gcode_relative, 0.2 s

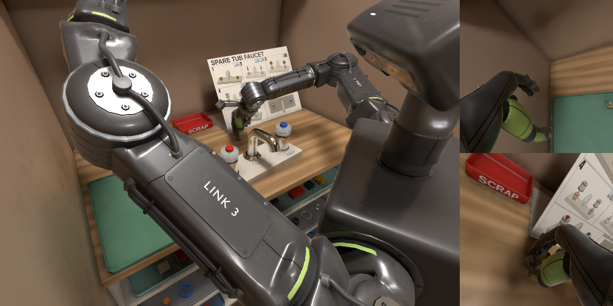R 482 -349 29, -1 0 -100, 72 -69 -1, 16, tips 15 31 124, 24 63 125, 6 62 125, -10 40 63, -21 39 57. L 585 45 359, -2 1 -100, -100 -1 2, 68, tips 15 -5 125, 24 -89 125, 6 -89 125, -10 -40 66, -22 -39 59. Base. Camera 92 360 505, 43 -70 -57, -86 -51 -1

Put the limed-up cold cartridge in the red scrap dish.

T1 G91 G1 X0.6 Y0.3 Z28.5 A0.0 B0.0 C0.0 S1.5
T1 M100 (ring) 0.1 -0.5 -1.5
T2 G91 G1 X0.0 Y0.0 Z0.0 A0.0 B0.0 C0.0 S68.3
